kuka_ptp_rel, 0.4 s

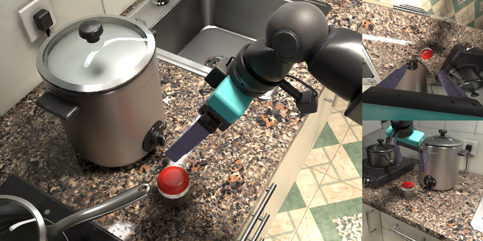R joints -41 105 114 12 -75 -6, 577 553 178, 24 46 -85, -75 65 14, 106. Torso joints 639. Camera 144 633 728, 64 -10 -76, -21 -98 -6

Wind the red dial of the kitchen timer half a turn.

PTP_REL {A1 -3.47, A2 -1.05, A3 29.1, A4 -6.51, A5 -4.68, A6 -24.48}
